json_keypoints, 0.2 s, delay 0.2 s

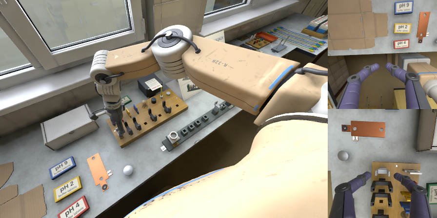R 458 -61 110, -1 16 -99, 100 0 -1, 54, tips 0 -35 146, 0 35 146. L 274 330 248, -2 0 -100, 0 -100 0, 14, tips 0 16 146, 0 -15 147. Base. Head -35 51. Camera 80 -41 649, 51 -36 -78, -58 -82 0
{"right": {"points": [459.8, -80.9, 228.8, 421.6, -61.2, 110.8, 495.2, -61.2, 109.9], "thumb": [0.0, -35.3, 146.0], "index": [0.0, 35.0, 146.3]}, "left": {"points": [276.1, 330.2, 367.6, 274.2, 313.0, 247.6, 274.2, 347.1, 247.6], "thumb": [0.0, 15.7, 146.2], "index": [0.0, -15.0, 146.5]}, "base": [0.0, 0.0, 0.000], "head": [-0.616, 0.894]}

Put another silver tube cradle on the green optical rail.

{"right": {"points": [460.8, -78.8, 199.9, 423.8, -58.0, 81.7, 497.8, -58.1, 81.6], "thumb": [0.0, -36.1, 146.0], "index": [0.0, 34.8, 146.3]}, "left": {"points": [276.2, 329.6, 367.7, 274.2, 312.1, 247.7, 274.3, 346.6, 247.6], "thumb": [0.0, 15.9, 146.2], "index": [0.0, -15.4, 146.6]}, "base": [0.1, 0.0, 0.000]}
